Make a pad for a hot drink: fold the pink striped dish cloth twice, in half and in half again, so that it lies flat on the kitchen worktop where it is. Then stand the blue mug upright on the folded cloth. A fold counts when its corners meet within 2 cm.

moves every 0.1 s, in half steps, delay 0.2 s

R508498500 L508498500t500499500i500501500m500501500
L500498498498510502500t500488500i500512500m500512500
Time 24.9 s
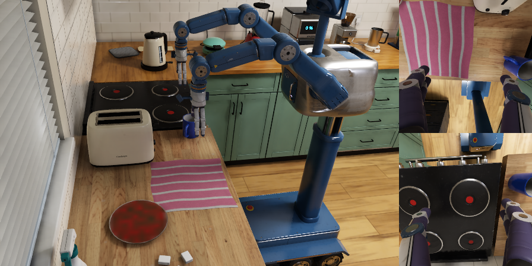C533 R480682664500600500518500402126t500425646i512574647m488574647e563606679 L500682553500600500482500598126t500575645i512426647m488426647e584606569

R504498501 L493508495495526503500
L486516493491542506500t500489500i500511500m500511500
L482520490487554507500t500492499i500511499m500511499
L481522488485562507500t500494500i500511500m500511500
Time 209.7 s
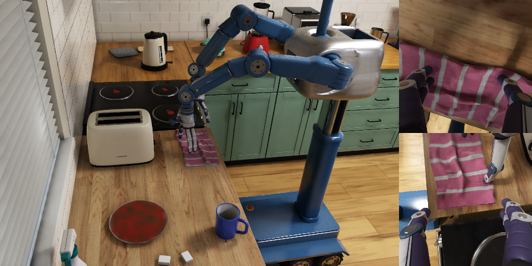C533 R497718621496589455401491491126t500425645i512574647m488574647e557603661 L490727584501599489459510591119t500569645i512432647m488433647e565627587

hold
hold
hold
R502498498 L557500500500500488500t500499501
R495498495 L566482501501502485500
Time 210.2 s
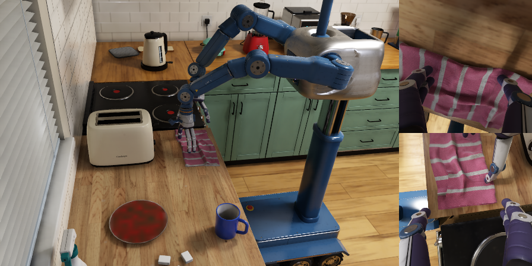C533 R497718621496589455401491491126t500425645i512574647m488574647e557603661 L489727584501599489459511590119t500569645i512432647m488433647e565628587

R490496492 L580476502505504483500
R490496490 L593484507506506478500t500501500
R489500486 L597492513507506476500
R486508480498500500500 L596500519507506476500
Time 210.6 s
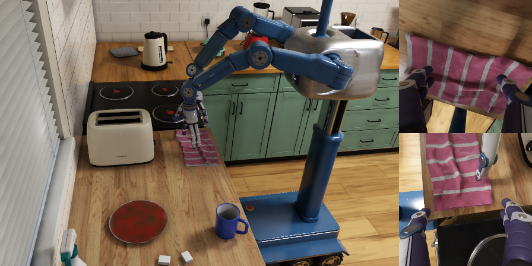C533 R495718619496589455401491491126t500425645i512574647m488574647e556604661 L496721584505599491461510591118t500568646i512432647m488433647e566619588

R482516473 L595510525507506476500
R482522471496500501500 L586516531507504476500
R488524474 L563524530507504482500
R498524480 L537526521504502491500
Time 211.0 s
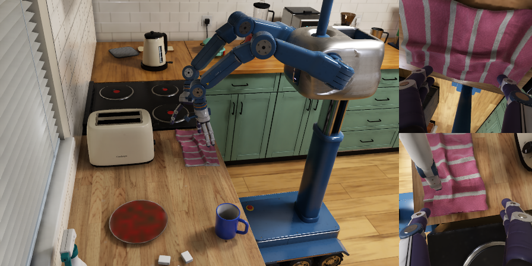C533 R490720615496589455401491491126t500425645i512574647m488574647e554610660 L513721588520598495466512593119t500569646i512432647m488433647e569610591

R506512489498500500500 L517516513503502495500
hold
hold
R510496500
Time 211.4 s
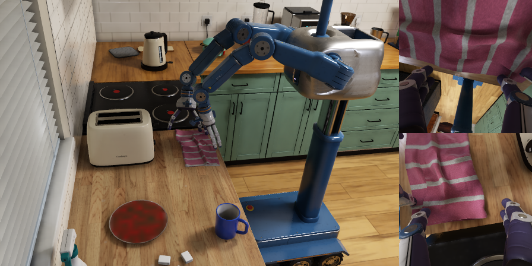C533 R488725612496589454401492492126t500425645i512574647m488574647e552617659 L520726592526596497468512594119t500569646i512432647m488433647e569612593

hold
hold
hold
L504498501
L505496503
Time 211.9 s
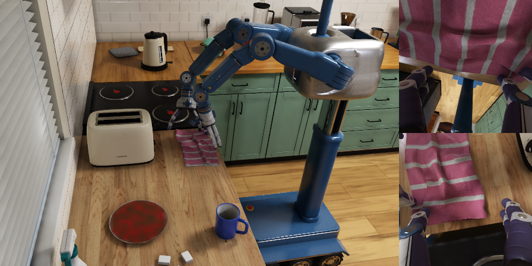C533 R488725612496589454401491492126t500425645i512574647m488574647e552617659 L519725592527596497468512594119t500569646i512432647m488433647e568612593

L505496503
hold
hold
L505500503
L502502502
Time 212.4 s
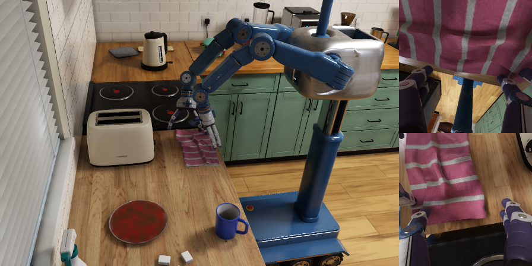C533 R488725612496589454401491492126t500425645i512574647m488574647e552617659 L519725591526596497468512594119t500569646i512432647m488433647e568613593

L500504500
L500506500
L502508502
L505508503
